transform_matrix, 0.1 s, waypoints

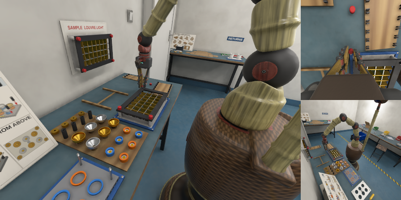R 583 -162 52, 1 0 -100, -99 -16 -1, 16. Base. Camera 149 530 412, 41 -76 -50, -86 -50 7
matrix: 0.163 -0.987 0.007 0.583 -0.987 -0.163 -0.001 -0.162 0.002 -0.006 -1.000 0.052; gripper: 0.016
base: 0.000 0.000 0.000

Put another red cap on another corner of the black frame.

matrix: 0.163 -0.987 -0.002 0.578 -0.987 -0.163 -0.001 -0.154 0.001 0.003 -1.000 0.088; gripper: 0.000
base: 0.001 0.000 0.000
